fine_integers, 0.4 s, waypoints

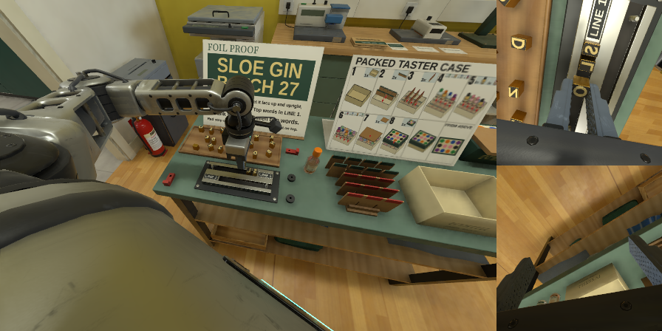R 286 -339 256, 0 0 -100, 0 100 0, 110. L 363 220 68, 0 0 -100, -94 -34 0, 18. Base. Head 31 52. Camera 104 39 453, 53 32 -79, 52 -85 0
28567,-33931,25590,6,-31413,7,11000,36265,21972,6833,-25706,18001,-55,1752,0,0,0,5497,9070

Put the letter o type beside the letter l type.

28592,-33896,25590,5,-31416,3,11000,35956,21606,6379,-25793,17923,-44,1453,-1,0,-1,5486,9069
